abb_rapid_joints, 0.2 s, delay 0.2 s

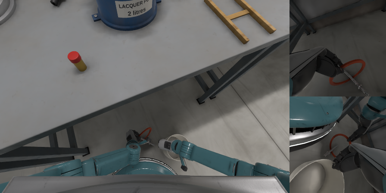R joints 27 25 -70 68 6 -17 -11, 310 -128 194, 11 -21 -97, 25 95 -18, 0, tips 16 42 125, 22 53 125, 5 54 125. L joints 30 2 -74 47 146 49 -30, 356 40 188, 5 -39 -92, -69 -68 25, 1, tips 16 -38 125, 24 -54 125, 4 -55 125. Torso joints 14. Base. Head 0 68. Camera 280 0 1030, 38 0 -93, 0 -100 0
T_ROB_R: MoveAbsJ [27.2,25.2,-69.8,68.2,5.9,-17.1,-10.8], vmax, fine, tool0;
T_ROB_R: g_MoveTo 0.0;
T_ROB_R: Set_thumb [16.2,41.5,124.6];
T_ROB_R: Set_index [22.0,53.0,125.1];
T_ROB_R: Set_middle [4.9,54.3,124.7];
T_ROB_L: MoveAbsJ [29.7,1.9,-73.7,46.8,146.1,48.8,-30.5], vmax, fine, tool0;
T_ROB_L: g_MoveTo 1.0;
T_ROB_L: Set_thumb [16.2,-38.2,124.5];
T_ROB_L: Set_index [23.6,-53.7,124.5];
T_ROB_L: Set_middle [4.3,-54.7,125.1];
Set_torso [14.1];
Set_base [0.0,0.0,0.0];
Set_head [-0.1,67.9];

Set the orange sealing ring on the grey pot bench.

T_ROB_R: MoveAbsJ [27.1,25.0,-69.5,68.3,5.5,-17.5,-10.8], vmax, fine, tool0;
T_ROB_R: Set_thumb [22.3,71.6,109.5];
T_ROB_R: Set_index [19.4,33.9,116.0];
T_ROB_R: Set_middle [5.0,47.4,121.6];
T_ROB_L: MoveAbsJ [29.1,4.2,-73.1,52.1,147.4,51.0,-33.0], vmax, fine, tool0;
T_ROB_L: g_MoveTo 0.0;
T_ROB_L: Set_thumb [21.6,-69.9,108.7];
T_ROB_L: Set_index [19.5,-37.0,116.4];
T_ROB_L: Set_middle [4.7,-46.5,121.2];
